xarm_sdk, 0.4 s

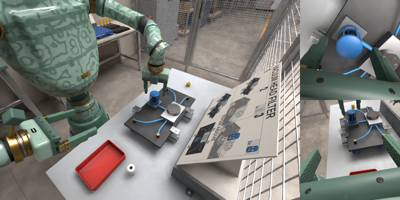R 398 -255 247, 25 92 -32, 97 -23 8, 110. L 495 72 154, 0 0 -100, 98 21 0, 75. Camera 686 -395 568, -31 66 -68, 90 43 1
right.set_servo_cartesian([398.2, -254.8, 246.8, 165.6, -70.8, 90.1])
right.set_gripper_position(850)
left.set_servo_cartesian([495.1, 72.0, 154.1, 179.8, -0.2, 102.3])
left.set_gripper_position(580)

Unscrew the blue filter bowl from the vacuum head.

right.set_servo_cartesian([398.2, -254.5, 247.0, 165.5, -70.8, 90.2])
left.set_servo_cartesian([495.3, 71.1, 123.1, 179.6, 0.0, 100.0])
